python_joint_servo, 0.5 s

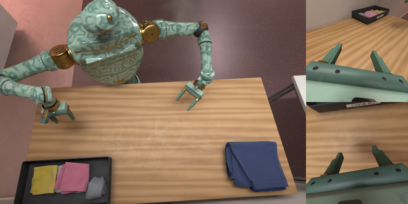R joints 116 89 -92 142 -129 112 26, 361 -350 213, 27 -5 -96, -17 -99 0, 79. L joints 38 81 -43 104 164 -50 -82, 490 297 169, 40 -85 -35, -92 -37 -16, 80. Torso joints 278. Base. Camera 761 10 1108, -34 13 -93, 35 94 0
right.servo_j([2.027, 1.556, -1.602, 2.482, -2.249, 1.950, 0.454])
right.gripper.move(0.079)
left.servo_j([0.669, 1.412, -0.752, 1.822, 2.867, -0.868, -1.432])
left.gripper.move(0.080)
torso.move(0.278)
base.move(0.000, 0.000, 0.000)

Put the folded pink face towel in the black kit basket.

finish()
